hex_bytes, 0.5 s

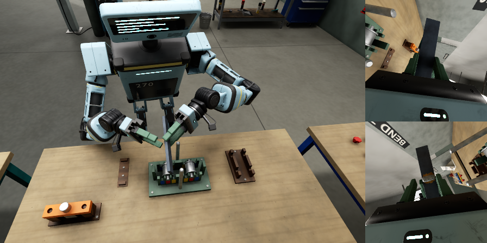R -69 516 348, 87 -7 -49, 21 95 24, 50. L -26 511 352, -65 33 -69, -26 -94 -21, 38. Base. Camera 797, 3 76 65, 100 -4 0

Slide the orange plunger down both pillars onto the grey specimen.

A1E8E059960789D5928C78C26E480A818659B4ABFA800800800
